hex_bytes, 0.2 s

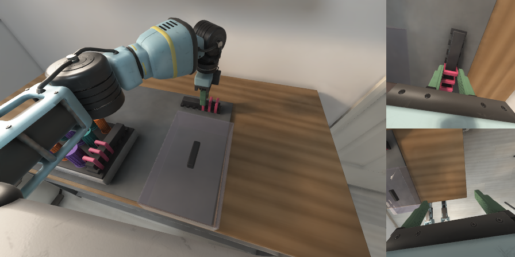R 331 142 137, 0 100 0, 98 0 -20, 110. L 42 390 445, 0 100 0, 27 0 96, 33. Base. Head 11 52. Camera 1226, 0 79 61, 100 0 0

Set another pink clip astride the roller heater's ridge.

8008008008008008000008008007E57FE7F47FFC85800800800800800
